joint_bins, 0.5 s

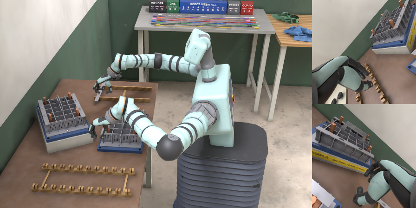R joints 86 43 -49 93 86 -99 88, 615 -59 138, 0 12 -99, 99 12 1, 19, tips 13 17 90, 14 61 91, 5 37 62. L joints 57 99 -30 127 91 -81 84, 503 334 167, 14 2 -99, -98 -12 -14, 14, tips 12 -26 105, 17 -52 105, 3 -52 105. Torso joints 179. Base. Camera 18 1536 1105, 17 -84 -52, -98 -19 0

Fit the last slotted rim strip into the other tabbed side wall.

108 156 151 98 132 160 54 60 128 128 128 128 128 128 128 128 128 128 128 128 128 128 128 128 46 128 128 128 128 128 128 128 128 128 128 128 128 128
